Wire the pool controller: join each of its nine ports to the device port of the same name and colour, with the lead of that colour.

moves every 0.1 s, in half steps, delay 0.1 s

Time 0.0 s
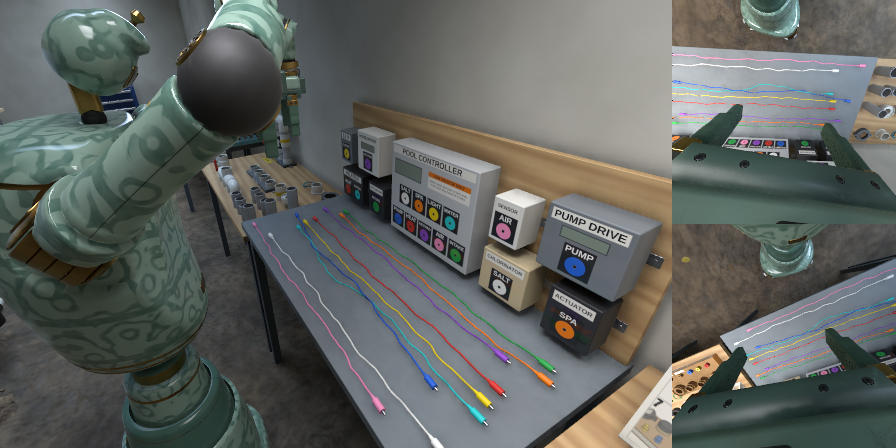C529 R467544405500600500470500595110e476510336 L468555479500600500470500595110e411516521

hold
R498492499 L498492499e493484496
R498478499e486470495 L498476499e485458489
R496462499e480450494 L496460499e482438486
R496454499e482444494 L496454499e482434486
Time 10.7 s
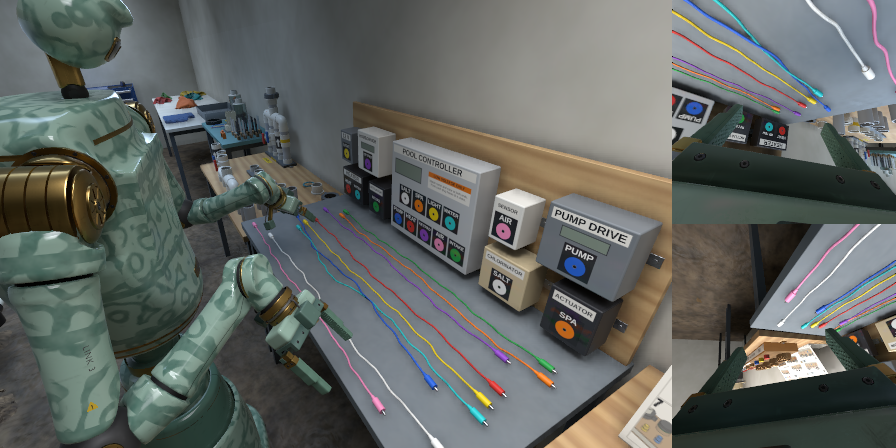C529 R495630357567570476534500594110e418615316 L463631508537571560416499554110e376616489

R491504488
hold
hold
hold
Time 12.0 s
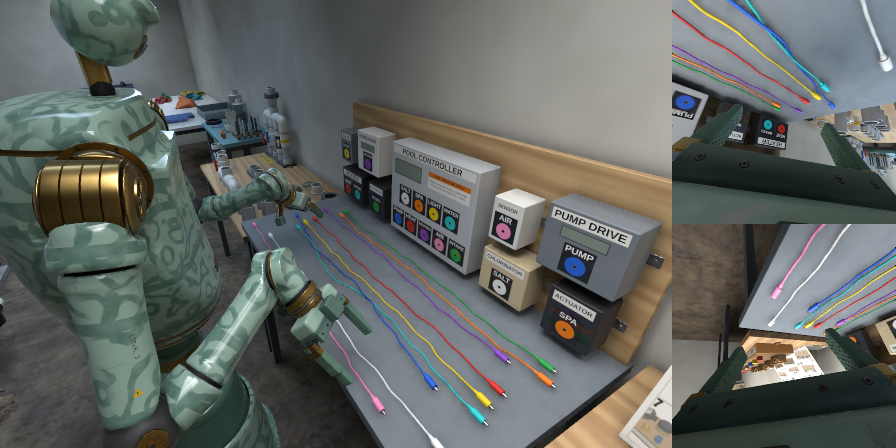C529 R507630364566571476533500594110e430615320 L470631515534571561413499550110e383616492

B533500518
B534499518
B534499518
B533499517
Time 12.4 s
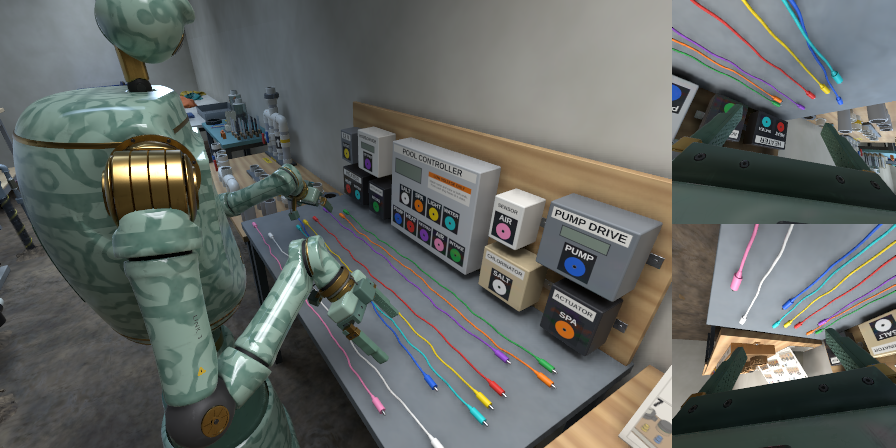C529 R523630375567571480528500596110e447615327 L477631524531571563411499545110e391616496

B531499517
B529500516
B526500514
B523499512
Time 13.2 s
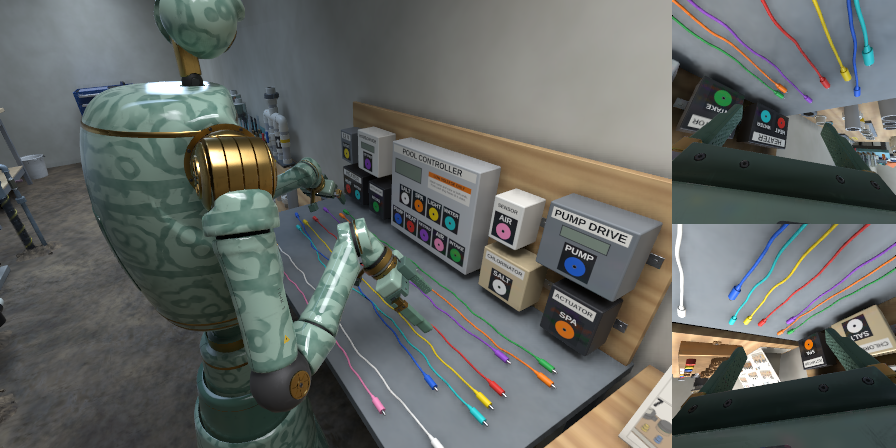C529 R543631391568571485521501598110e473615339 L487631537526571565408499538110e404616504

hold
hold
R541506490500514500460 L508504519500486500460
R584514482500528500460 L517512539500472500460
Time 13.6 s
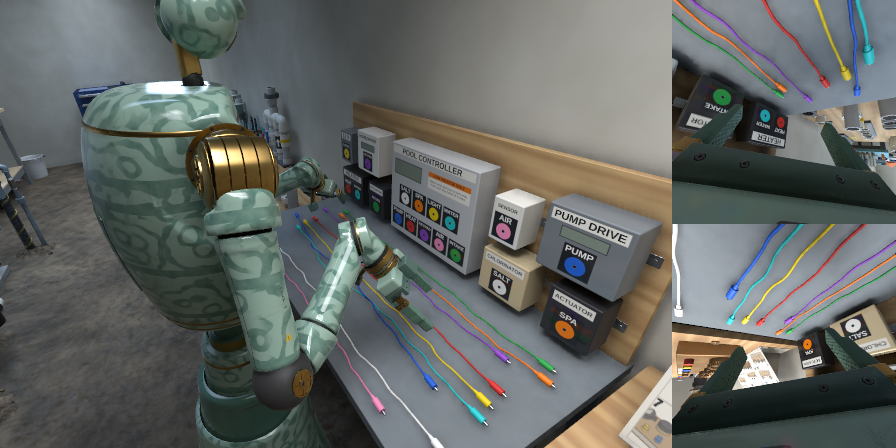C529 R544631392568571485522500598108e474615340 L487631538525571565407499537110e405616504

R602520480500534500460e556506555 L524514548502466500460
R600518478500536500460e562500553 L521514546502466500460
R599516477500536498472 L519512545502466500460
R597516477500534498500 L519514545502466500460
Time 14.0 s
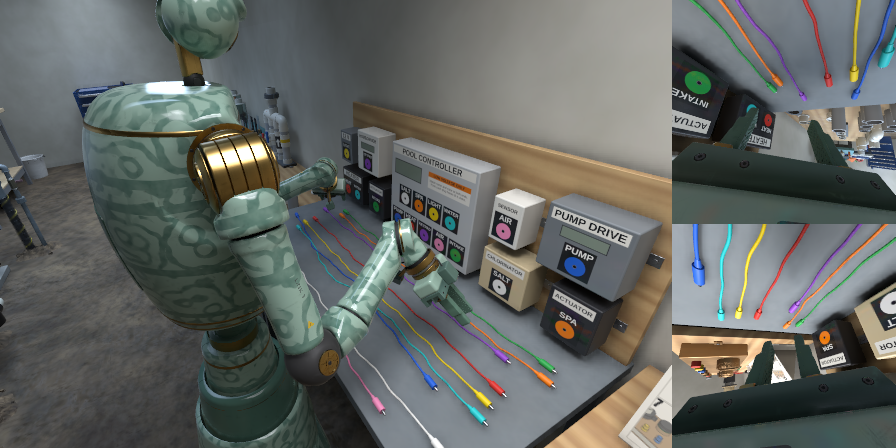C529 R566634387562571467546501589025e485616350 L492634548509571570401499513070e416617501

R600520478500532498500 L521518544502466500460
R598526479501530498500 L523522546501466498488
R596530479501528498500e577462537 L524526550501466498500
R594536480502524500500e581452536 L523534554500466500500
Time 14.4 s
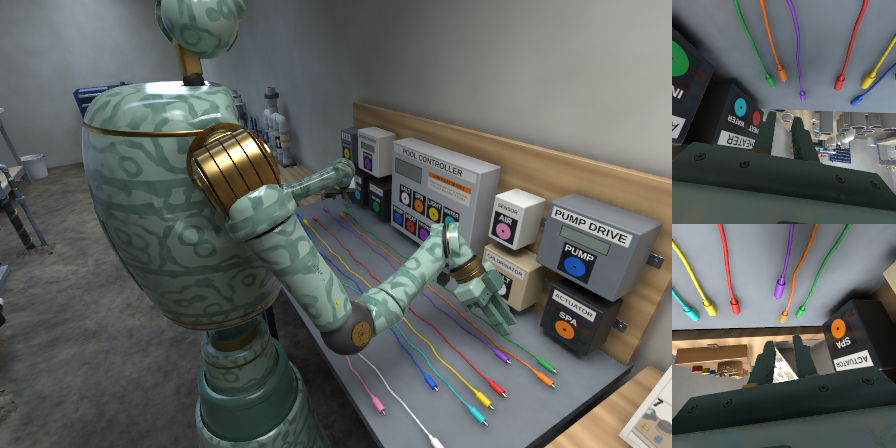C529 R586640383554571454565500576025e499612362 L496639558491571570401500488023e430614501

R592542480500520500500e580444541 L528544557500468500500
R584542482500518500500 L526548558501472498500
R553526488501512498500 L515532538501482498500
hold
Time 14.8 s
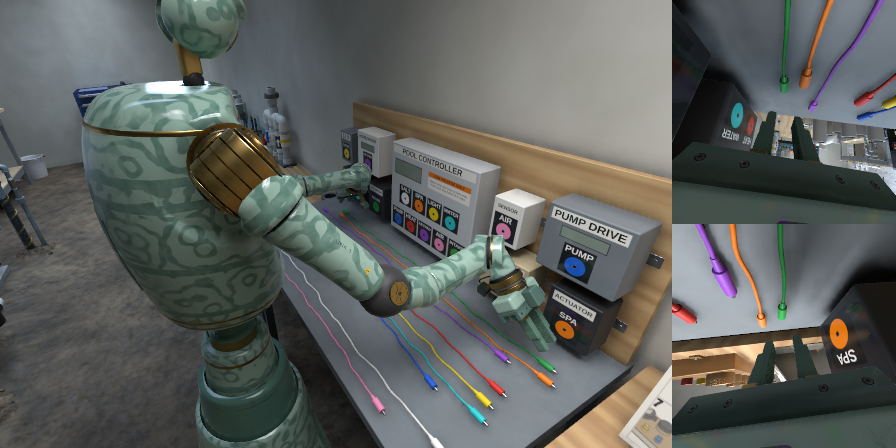C529 R605648379546571446576501565025e516601371 L502648570475570567406499466023e446603506

hold
R500498498
R502500500
hold
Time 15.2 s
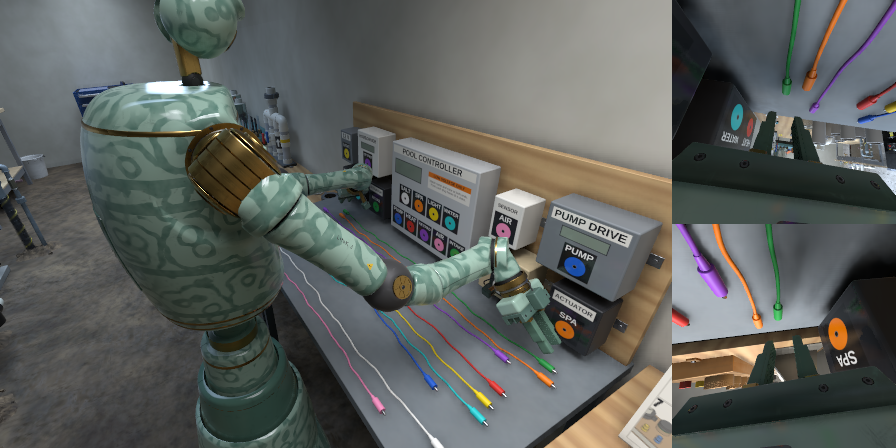C529 R606649379546571446576499565025e518599373 L502648570475570566406500465023e449601507

hold
L498498500
hold
hold
hold
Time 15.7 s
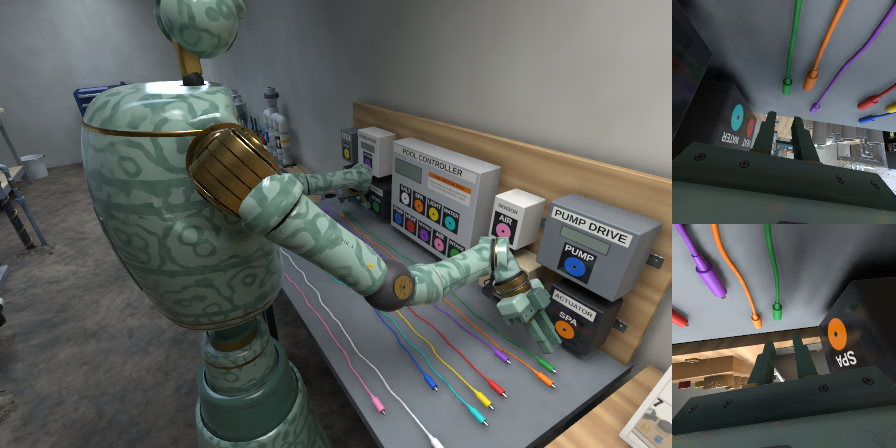C529 R606649379546571446576500565025e518599373 L502648570475571566406500465023e448601507

hold
R498516500500498500500 L502516500500502500500
R496534501 L506534499500506500500
R497540503 L506540499500506500500
R497536503500498500500 L504536499500506500500
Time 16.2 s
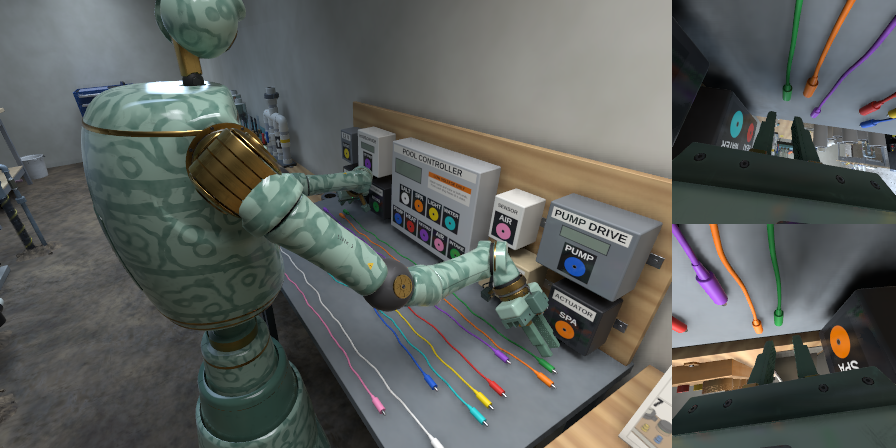C529 R605652379546571447576500565025e518599373 L503652570476570567406500467023e449601507

R498530500 L502530500
R498526500 L500526498
R500522500 L500522498
R500520500 L500520500
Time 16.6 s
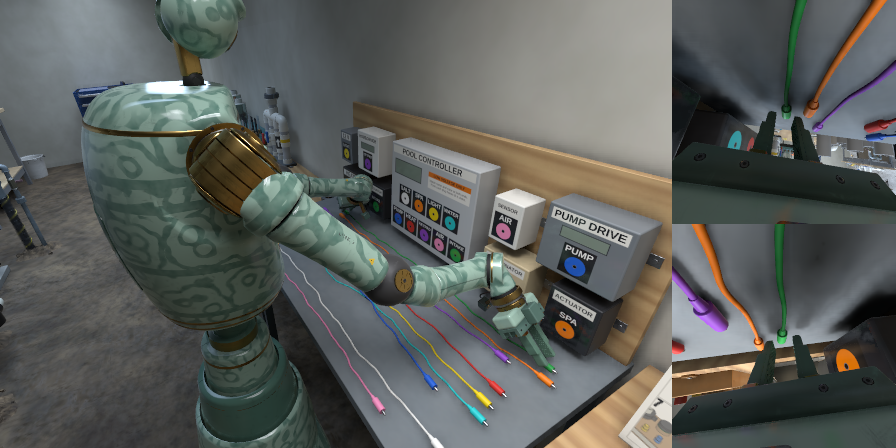C529 R605659379547571447575500566025e518598376 L503659570478570568405500469023e451600507

R500512500 L498512500
hold
R498504500
L498504499498500500500
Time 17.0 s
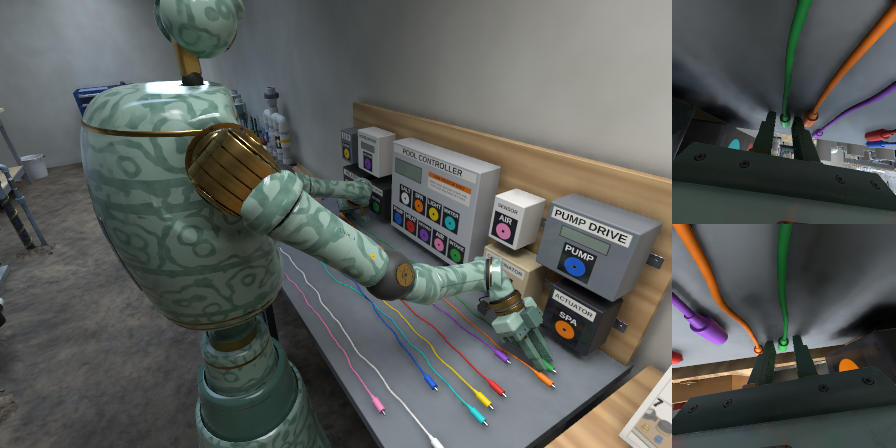C529 R605661379547570447575500566025e519597377 L504661570478570568405500469023e452598507

hold
L498502499
R498502500500500502475 L498502499498500500477
hold
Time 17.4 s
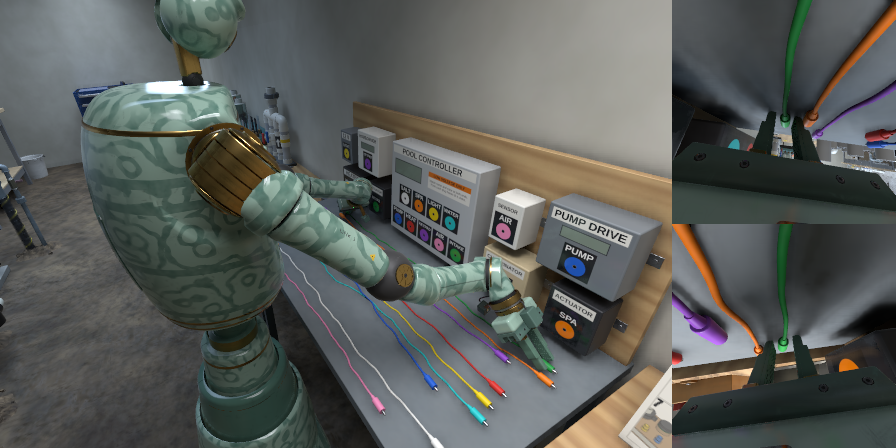C529 R605661379547570447575499566023e519597377 L504661570478570568405500469023e452599507

L498500499
hold
R496498501 L498498499500502500500
R491476506500492502500 L503478493500514500500e465524506
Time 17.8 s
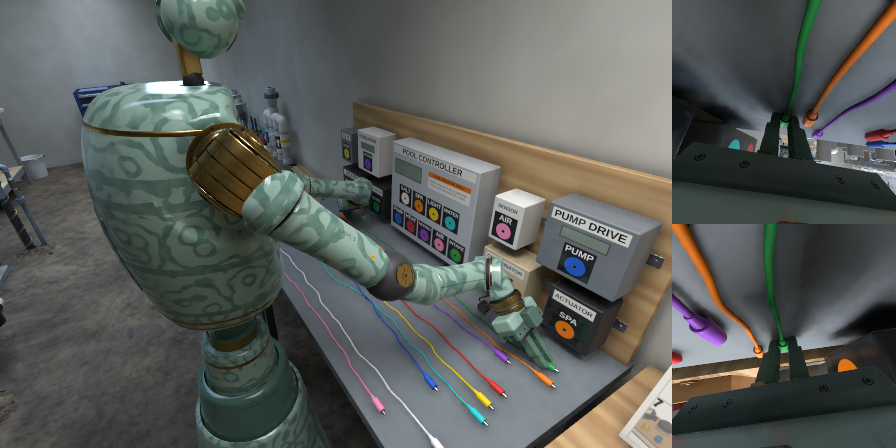C529 R605661379547571447575500566013e519597377 L504661570479571567405500469013e452599507

R485448514500482500500 L505454486500526500500e438540506
R470432520500476500500 L501444479500532500500e429542504
R453434528500470500500 L498446474500534500500e431536504
R435444536498466500500e446536437 L497452472500536500500
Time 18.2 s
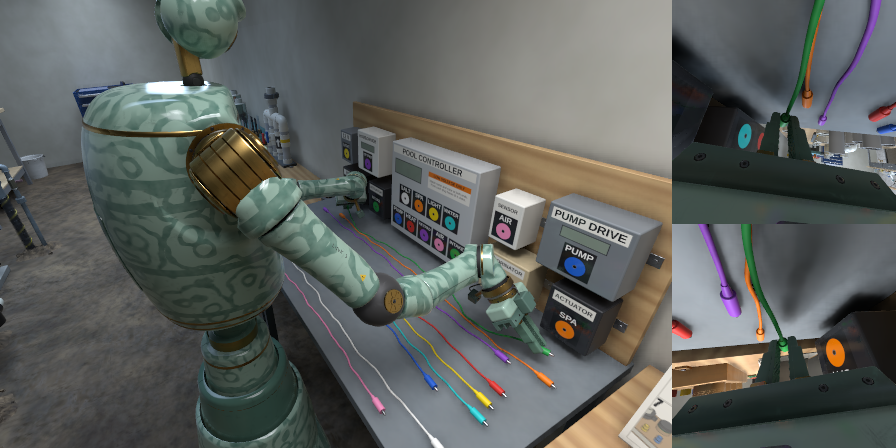C529 R601651383553571454565500576012e513603369 L504652566492571570401500488013e441606508

R417456542498462500500e443532440 L493458469500536500500
R411462548500462500500e442528448 L488464466500534500500
R414466553500462500500e449520459 L485468462500534502500
R422468562500460500500e462514470 L485472462500534500500
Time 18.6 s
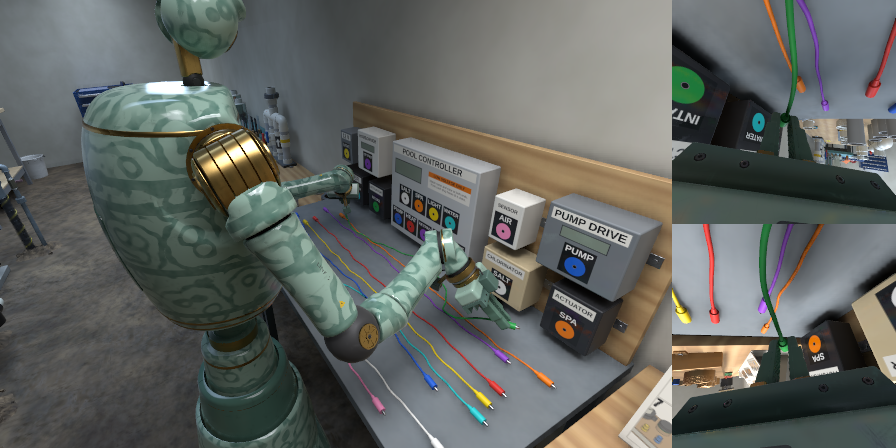C529 R584642392564571470542500591012e501610356 L502644559510571570401501514013e427611510

R426470571500460500500e471510480 L487472464498536500500
R433472580500460500500e482508494 L490474465498536500500
R436474585500460500500e491504504 L492478467500534500500
R443476590500460500500e496504511 L497484472500534500500
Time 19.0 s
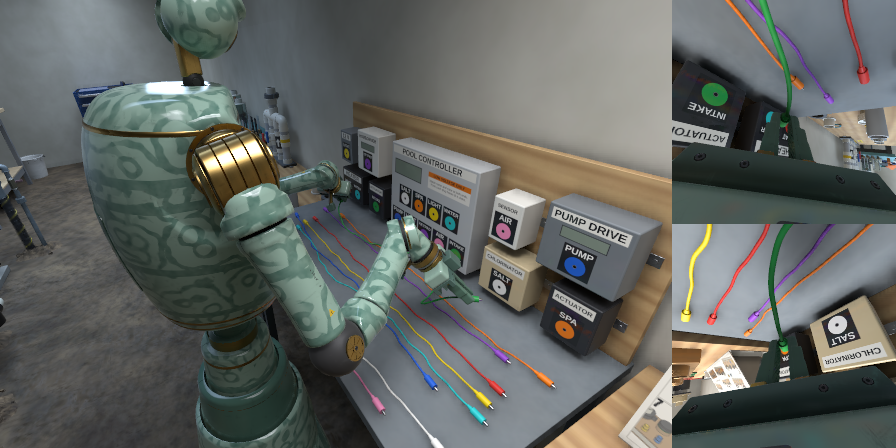C529 R569636407570570489515500599012e495613352 L500638551528571565408500539013e414612513

R446476593500460500500e504502518 L505486476500536500500
R459482594500460502500e513498522 L510492481498536500500
R473492593500460502500e524492523 L516496488498534500500
R495506592502462500500e536486522 L525502494498534500500
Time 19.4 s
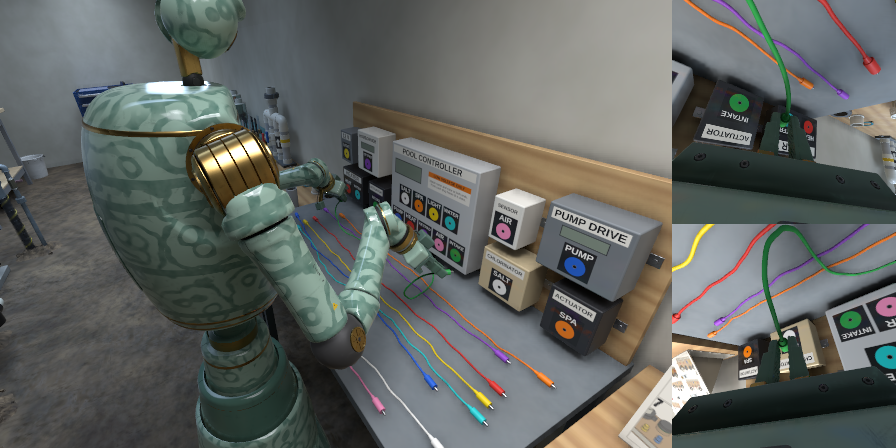C529 R558632427570571510486501599012e495613355 L501636546543571556421500561013e406609519

R518518584502464500500 L533510502500534500500
R538526573500470502500 L544520512500536500500
R547530561500474502500 L552526521500534498500
R551534552502478500500 L555530524498532499500
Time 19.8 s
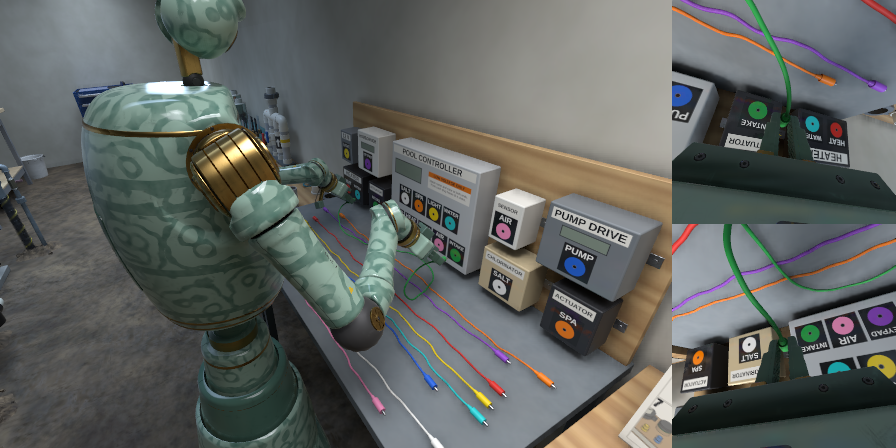C529 R562635442566571524465501594012e504610361 L507638547554571545436499577013e405603526

R551532543502482500500 L551530523498530500500
R533520525502488500500 L532518515500520500500
R512506507
R501500498
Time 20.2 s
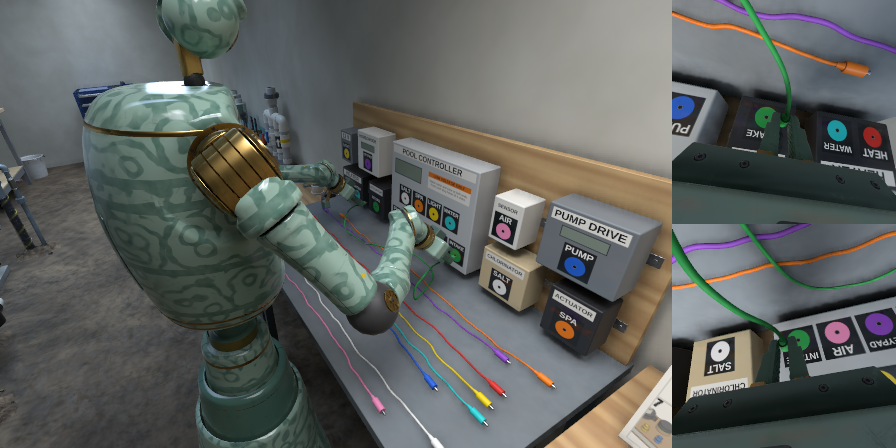C529 R571642452562571533453500588012e510606366 L518644551562571533453500588013e411599531

hold
L500500502
R500500502 L502502500
R499508513 L512506491
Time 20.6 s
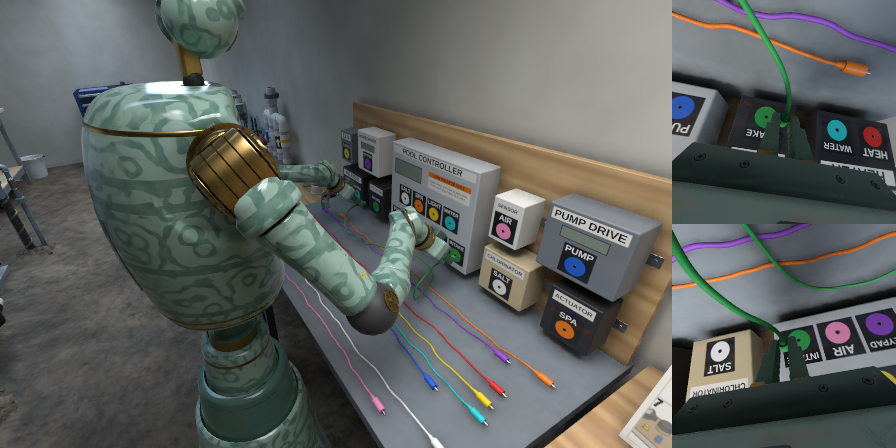C529 R571642452563570533453500588012e510606366 L517644551562571533453500588013e411599531

R497516523 L522512480
R499518529 L528514479
R503514528 L527514483
R507508521e509492522 L523508493
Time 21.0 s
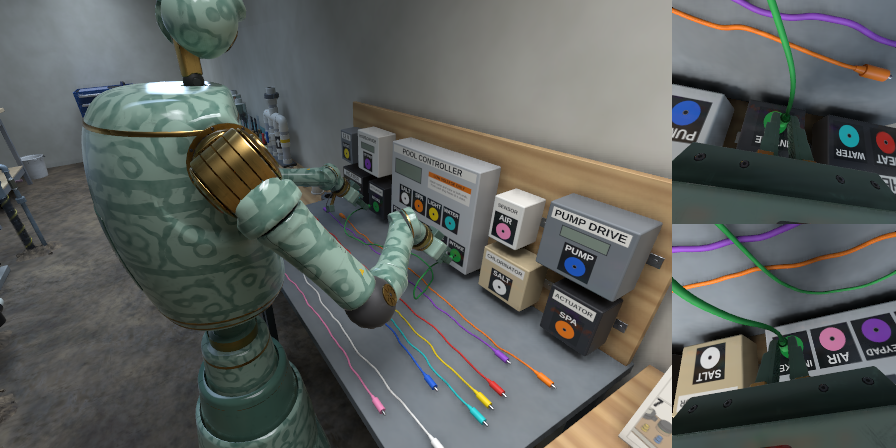C529 R571645456563570533453500588012e510606370 L522646548562571533453500588013e415601528

R513502511 L521502501
R516498508 L518500508
R516500508 L517498510
R516498508 L517498510
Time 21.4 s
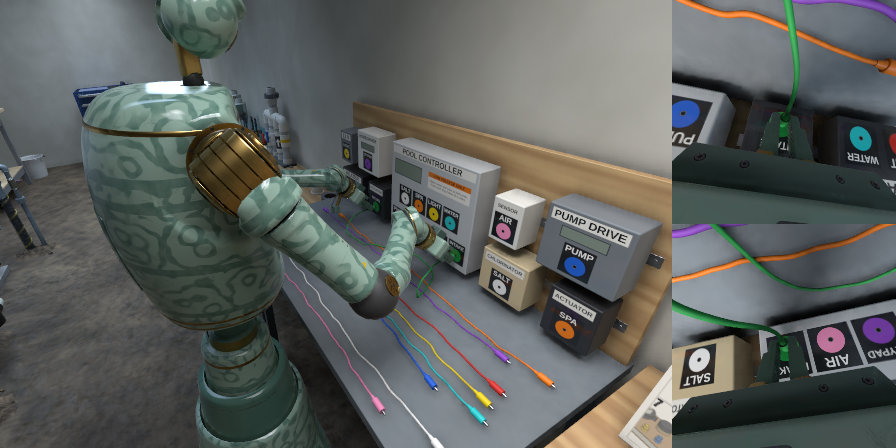C529 R574645459563571533453500588012e512604374 L526647548562571533453500588013e420602526

R517498510500500500510 L519498510500500498510
R516500508500500500507 L519498510500500498507
R509504504
hold
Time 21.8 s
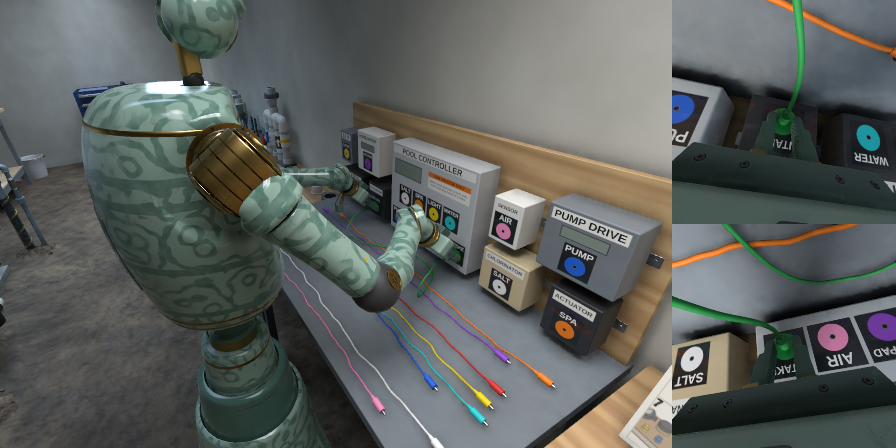C529 R577646461562571533453500588022e513603376 L530647550562571533453500588020e423601526

R493496497 L493500497
R484502492 L484504492
R474508486 L472508486
R469510483 L467508481
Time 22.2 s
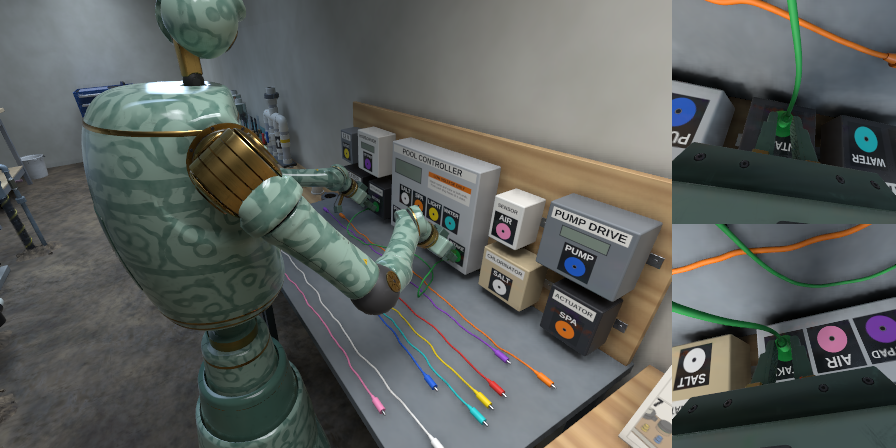C529 R575646460562571533453500588019e512604376 L527648549562571533453500588020e422601526

R469508483 L467508481
R479506489 L479506489
R493502496
hold
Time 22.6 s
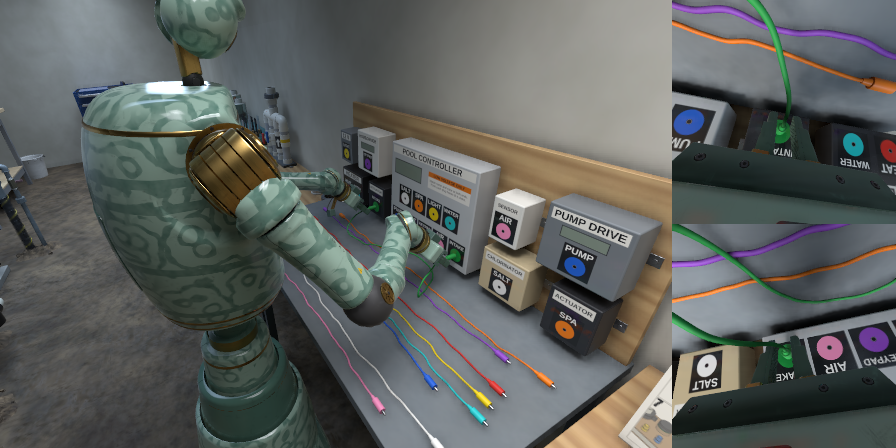C529 R569648457562571533453500588019e509606371 L522649546563571533453500588020e415603526

R502500500500500500490 L500498500500500500490
L500498500
hold
hold
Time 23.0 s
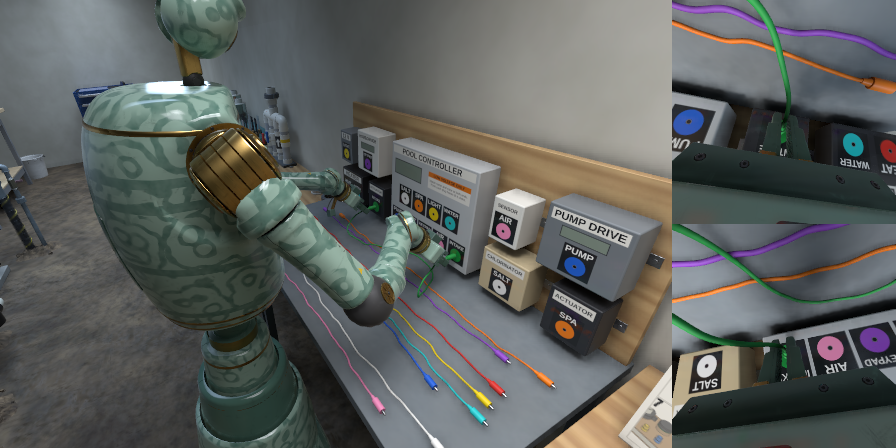C529 R570648457562571533453500588008e509606371 L522649546562571533453500588009e415603526

hold
R505498503 L505500503
R512498505 L512500505
R514500509 L516500508
R519498510 L519496510
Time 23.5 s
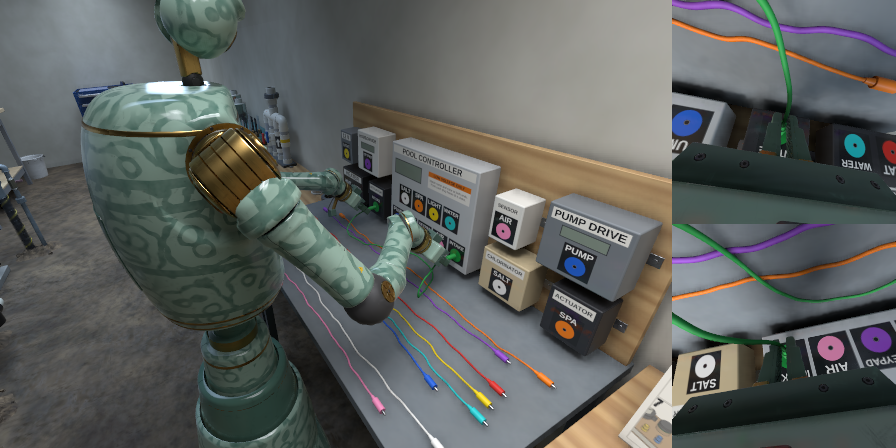C529 R571648457562571533453500588009e510606372 L523650546562571533453500588009e417603526

R524498513 L526496514
R524498513 L526498512
R524498515 L526498512
hold
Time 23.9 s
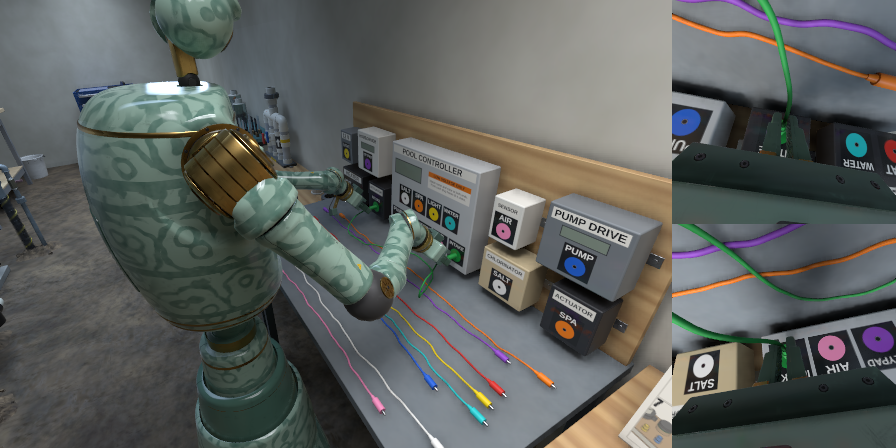C529 R571648458562572532453501588009e510605374 L524650547561572533453500588009e419602526

R524498513
hold
R524498513503500497495 L526498512501500496491
hold
hold
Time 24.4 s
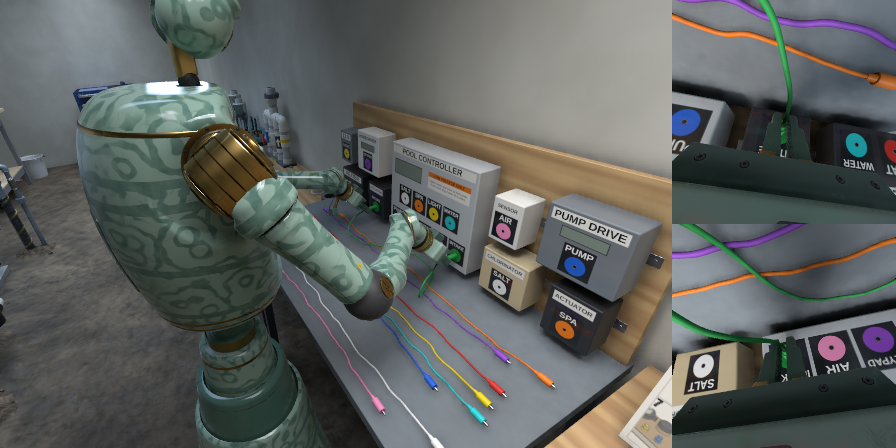C529 R571648458561572532453501588009e511605374 L524650547561572533453500588009e419602526

hold
R524498513 L523498511e509494504
R512498505 L512498505
R498498499 L498498500
R495498497e499502486 L496498499
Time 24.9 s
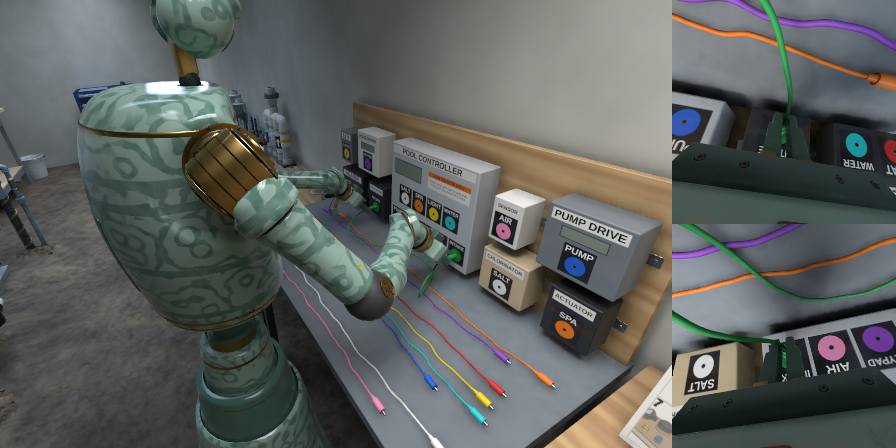C529 R571648458561572532453500588007e510605374 L524650547561572533453500588008e419602526

hold
hold
hold
hold
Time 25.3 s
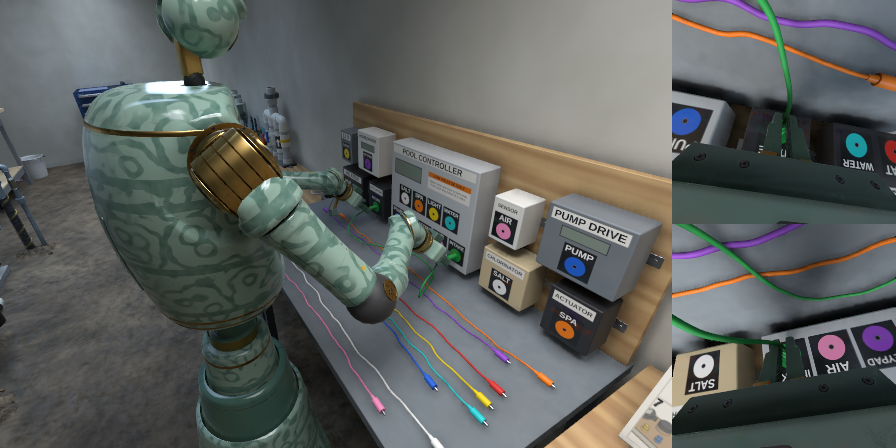C529 R571648458562571533453500588007e510606372 L524650547562571533453500588008e417602527

L496498499
L493496497
hold
L493498497
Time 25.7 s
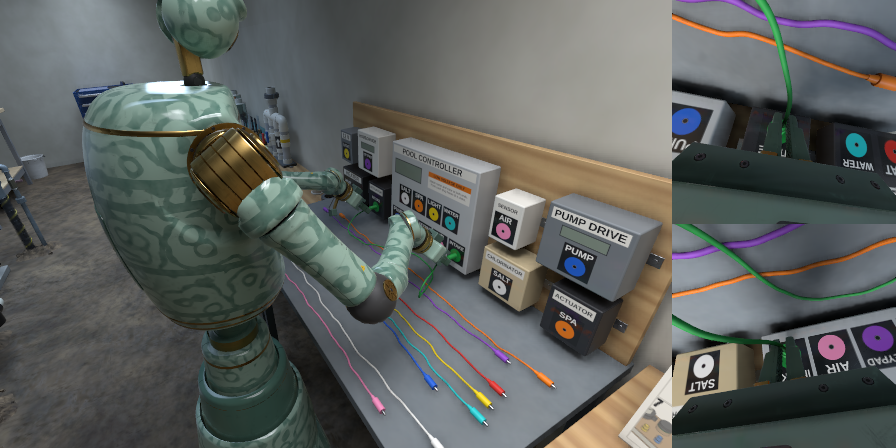C529 R571648458562571533453500588007e510606372 L523650547563571533453500588008e417602527

hold
hold
R495498497500500500510 L493498497500498500510
R495498497500500500508 L493498497500498500508
L497498497500500500500
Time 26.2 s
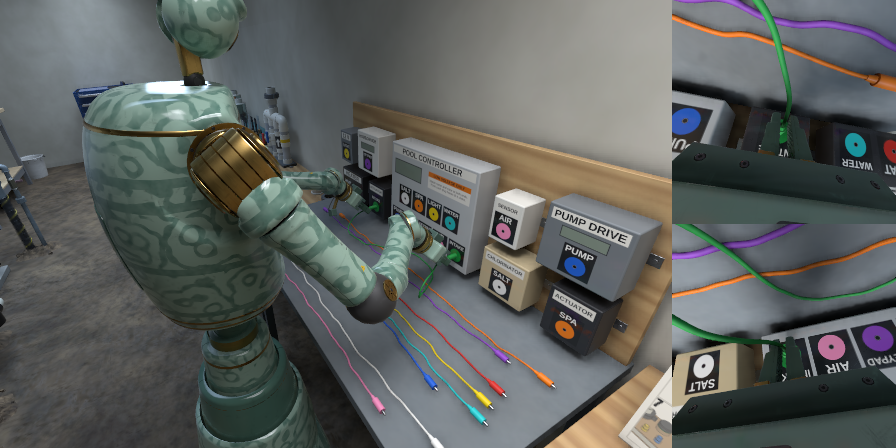C529 R571648458562571533453500588008e510606372 L523650547562571533453500588018e416602526

hold
R492488494500504500509 L493488496500496500509
R474464486500508500500 L477466489500488500500
R462448468500514500496 L463454482500480500500
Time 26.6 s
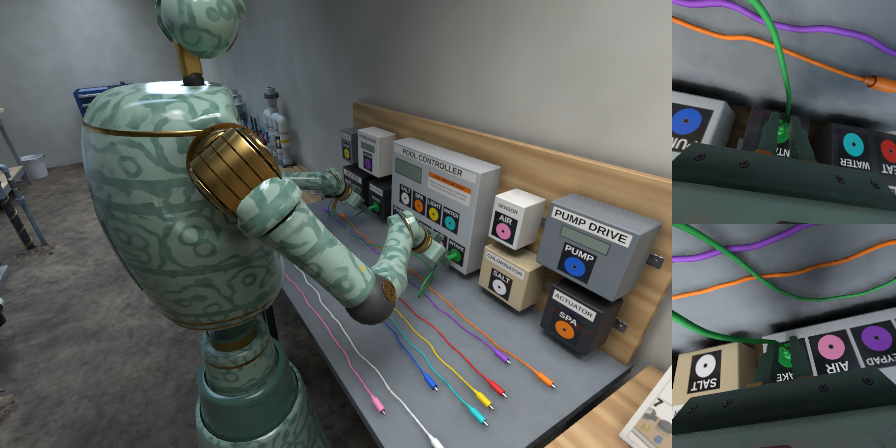C529 R570647457563571533454500589025e510606372 L522649546562571534452500588025e416602526

R459448448500524500500 L457456481500474500500
R465460430500532498500 L457468483502468500500
R473474420498536499500e458526477 L458480487502466501500
R480482414498538500500e458522477 L456488490500466502500
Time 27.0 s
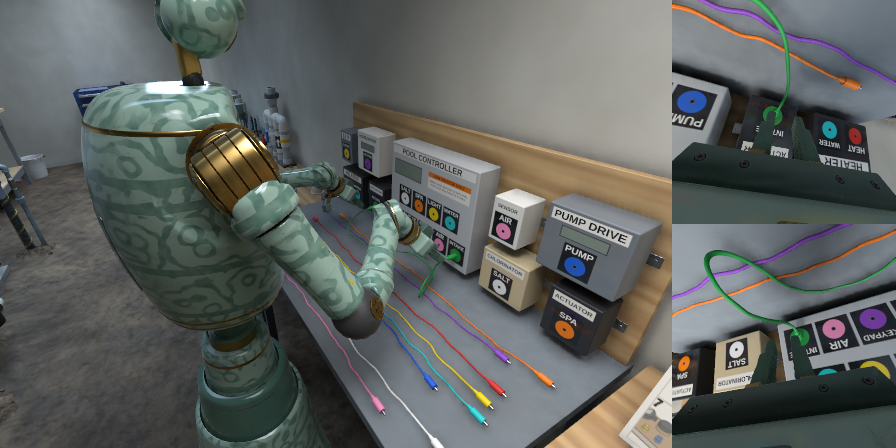C529 R562637447567571523468499595021e503611367 L514640543555571544437501578024e411606523

R489488412500538500500e459520481 L459494493500466500500
R500492414500540500500e462516486 L462496497502466500500
R511496415498540499500e471512492 L467500500502466500500
R521498417498538499500e479508497 L472502503500468500500
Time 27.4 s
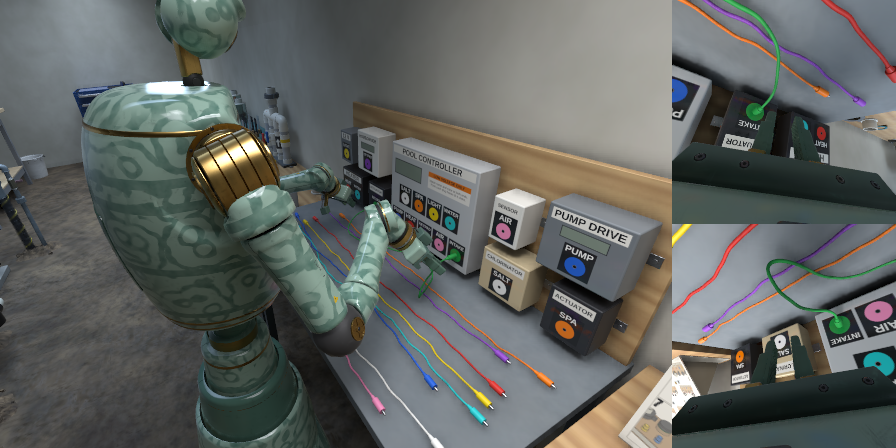C529 R560634429570571505494499600021e495615362 L505639542543571556420501560024e410611514

R530502417498538500500e485506497 L475504508500468502500
R536504419500540500500e496502501 L478504513502466501500
R543506422500540500500e503498503 L483506516502466501500
R548508423498538500500e510496506 L486508520500468500500
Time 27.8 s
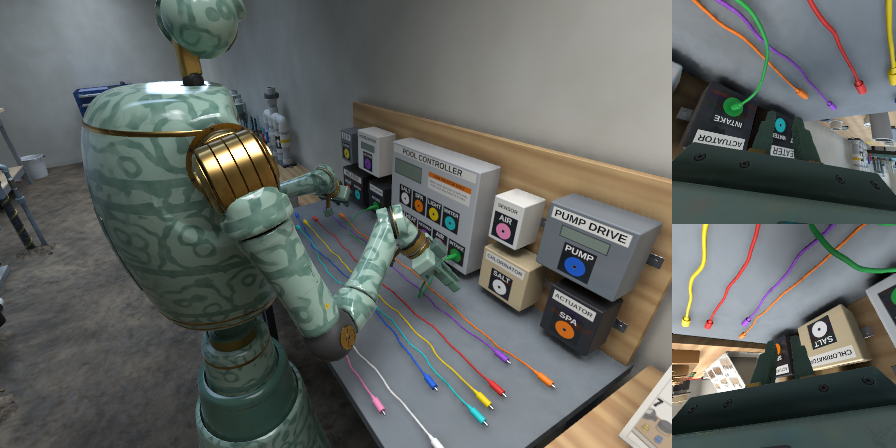C529 R566635412569571485522500598021e492616361 L500639543528571565408500540024e413615507

R549508423498538500500e516494507 L489510523500468500500
R550510424500538498500 L490510527500466500500
R550512426500538498500 L494512528500466500500
R551518428498536500500 L497512530502468500500e542492494
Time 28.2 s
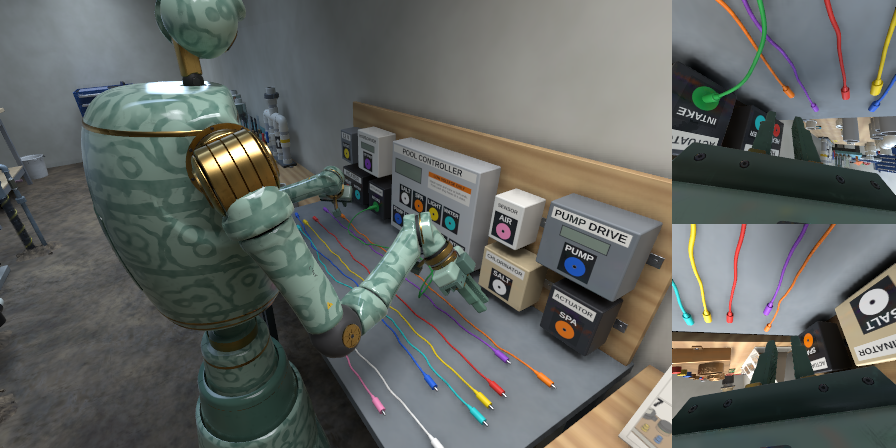C529 R577637396562571466548500588021e495615363 L497642549512571569401500516024e420616501

R552520434500536500500 L497514531502468500500
R553524438500536500500 L500514535500468500500
R556528440500536500500e552470519 L502516534500468500500
R558534443500536498500e561462523 L502516534500468500500
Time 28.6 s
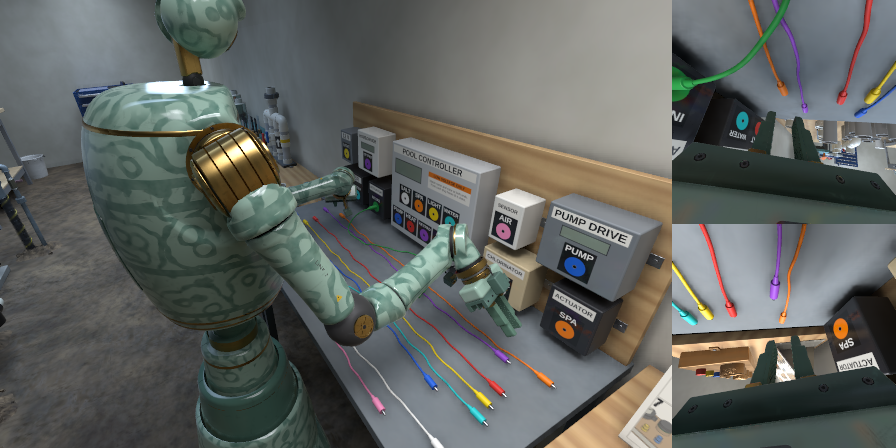C529 R588641381550571451570500571021e502611366 L497645556495571570400500492024e430614500

R559538447500538498500e569450531 L502516534500468500500
R547530462500528500500 L502512526500476500500
R524512482500514500500
R505502495 L499500502500498500500
